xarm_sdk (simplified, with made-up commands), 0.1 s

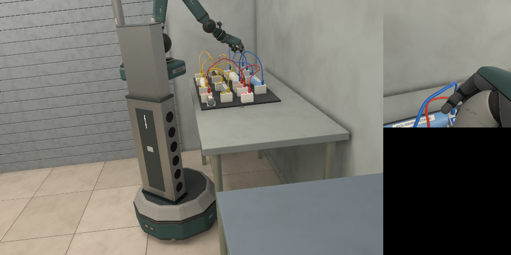R 389 -303 1066, 60 7 -80, 4 -100 -6, 14, tips 16 26 125, 15 68 125, 6 43 75. Base. Camera -1233 -1172 1371, 72 57 -39, 58 -81 -10
arm.set_servo_cartesian([389.0, -302.7, 1066.0, -175.4, -36.7, -0.5])
arm.set_gripper_position(126)
arm.move_thumb(15.7, 26.2, 124.8)
arm.move_index(15.2, 67.9, 125.4)
arm.move_middle(6.3, 43.0, 74.6)
base.move(0.0, 0.0, 0.0)

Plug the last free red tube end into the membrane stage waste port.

arm.set_servo_cartesian([380.9, -289.7, 1116.4, -171.7, -32.8, -1.6])
arm.set_gripper_position(124)
arm.move_thumb(15.5, 26.3, 124.8)
arm.move_index(15.3, 68.0, 125.8)
arm.move_middle(6.3, 43.0, 74.7)
